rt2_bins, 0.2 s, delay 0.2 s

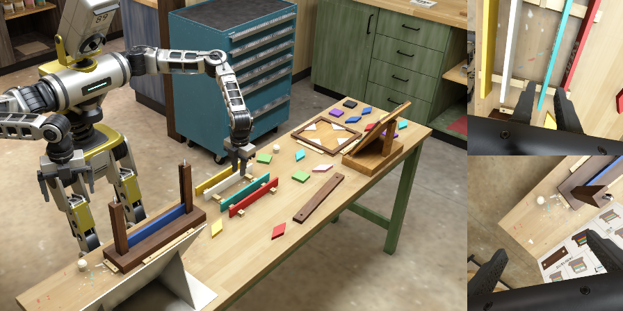R 420 -330 332, 0 0 -100, 49 87 0, 110. L 522 269 138, -2 0 -100, 100 0 -2, 26. Base. Camera 1506 -862 1225, -55 62 -56, 74 67 1

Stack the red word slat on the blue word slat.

0 128 128 128 128 128 128 0 137 134 111 128 128 127 194 128 128 128
